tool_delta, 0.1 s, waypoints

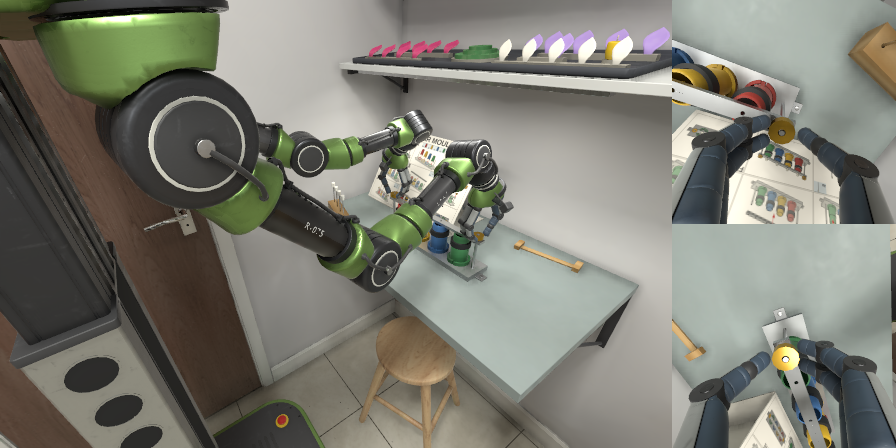R 341 490 716, 0 100 0, -94 0 -33, 29, tips 0 -24 145, 12 23 147, -12 23 147. L 162 488 997, 0 100 0, -74 0 68, 29, tips 0 24 145, 12 -23 147, -12 -23 147. Base. Camera 1484, -4 52 85, 100 8 0

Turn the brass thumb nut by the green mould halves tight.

R501501501500500568483t500515495i500489497m500489497 L500499502500500569482t500485495i500512496m500512497 B500500500
